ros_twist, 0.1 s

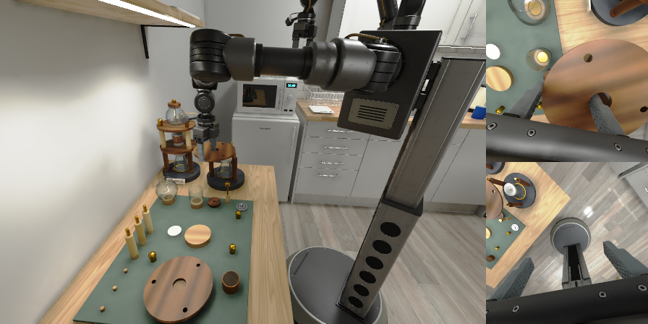R 385 -38 1327, 0 0 -100, 0 -100 0, 110. L 545 358 978, 0 0 -100, 20 -98 0, 72. Base. Camera -37 895 1361, 53 -71 -47, -79 -61 3

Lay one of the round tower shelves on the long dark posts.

right_twist: {linear: {x: 0.000, y: 0.000, z: 0.000}, angular: {x: 0.00, y: 0.00, z: 0.00}}
right_gripper: {position: 0.110}
left_twist: {linear: {x: 0.046, y: -0.211, z: -0.023}, angular: {x: 0.00, y: 0.02, z: 0.13}}
left_gripper: {position: 0.062}
cmd_vel: {linear: {x: 0.000, y: 0.000}, angular: {z: 0.00}}
